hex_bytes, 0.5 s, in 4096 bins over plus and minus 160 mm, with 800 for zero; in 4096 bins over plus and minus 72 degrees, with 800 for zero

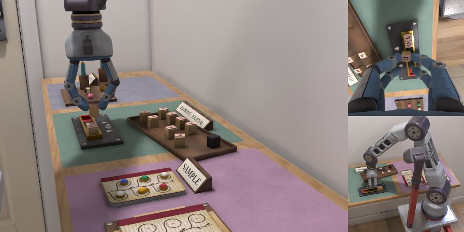R -170 220 799, 1 100 -1, -98 1 -21, 16, tips 18 -15 147, 18 17 145, -18 21 147, -18 -21 147. Camera 288, 0 30 95, 100 1 0

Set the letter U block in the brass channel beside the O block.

7F48478CE7FD80277FFE4800800800800800800800800800800800800
